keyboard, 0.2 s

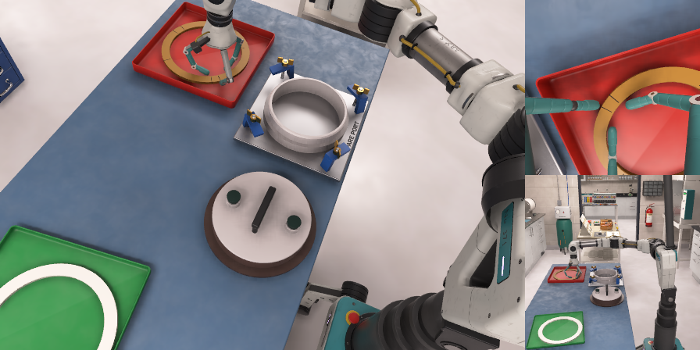R -40 806 783, -1 100 0, -37 0 93, 49, tips 0 -30 168, 27 15 168, -27 16 168. Base. Camera 794, 9 85 52, 99 -10 0

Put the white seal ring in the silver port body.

> r21 w1 x2
